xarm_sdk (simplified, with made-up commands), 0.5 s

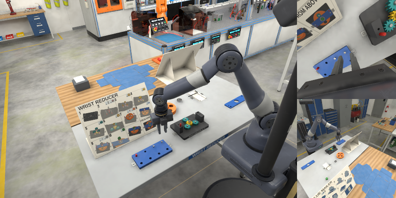R 369 398 97, 0 -1 -100, -25 -97 1, 24. Base. Camera -298 797 834, 74 -37 -56, -49 -87 -8
arm.set_servo_cartesian([369.3, 397.9, 96.9, 179.5, -0.2, -14.4])
arm.set_gripper_position(184)
base.move(0.0, 0.0, 0.0)

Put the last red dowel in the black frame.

arm.set_servo_cartesian([366.4, 521.6, 72.4, 179.8, -0.4, -14.6])
